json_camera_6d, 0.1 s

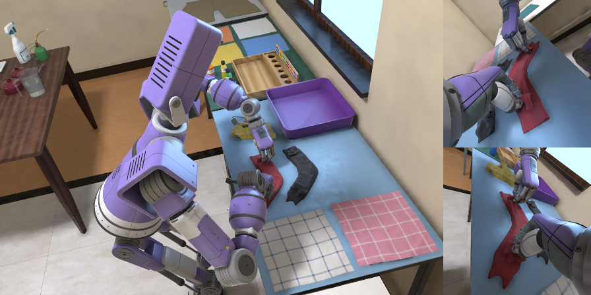R 152 182 1411, 13 74 66, 46 -63 62, 0, tips 17 45 123, 21 58 127, 4 52 124, -12 49 122. L 177 44 1561, 17 74 65, -38 -56 74, 0, tips 15 -41 123, 21 -56 125, 4 -55 124, -12 -52 122. Base. Camera 1876, -13 -74 -66
{"right": {"position": [0.152, 0.182, 1.411], "rotation": [-0.879, -0.224, 0.420, 0.459, -0.635, 0.622], "gripper": 0.000, "thumb": [0.017, 0.045, 0.123], "index": [0.021, 0.058, 0.127], "middle": [0.004, 0.052, 0.124], "ring": [-0.012, 0.049, 0.122]}, "left": {"position": [0.177, 0.044, 1.561], "rotation": [-0.910, 0.370, -0.186, -0.378, -0.561, 0.737], "gripper": 0.000, "thumb": [0.015, -0.041, 0.123], "index": [0.021, -0.056, 0.125], "middle": [0.004, -0.055, 0.124], "ring": [-0.012, -0.052, 0.122]}, "base": [0.000, 0.000, 0.000]}

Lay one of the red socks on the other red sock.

{"right": {"position": [0.147, 0.189, 1.416], "rotation": [-0.879, -0.223, 0.421, 0.459, -0.634, 0.622], "gripper": 0.000, "thumb": [0.016, 0.051, 0.121], "index": [0.020, 0.047, 0.123], "middle": [0.004, 0.049, 0.123], "ring": [-0.012, 0.049, 0.122]}, "left": {"position": [0.171, 0.051, 1.566], "rotation": [-0.911, 0.369, -0.185, -0.377, -0.561, 0.737], "gripper": 0.000, "thumb": [0.017, -0.047, 0.121], "index": [0.021, -0.051, 0.124], "middle": [0.004, -0.055, 0.124], "ring": [-0.012, -0.053, 0.122]}, "base": [0.000, 0.000, 0.000]}
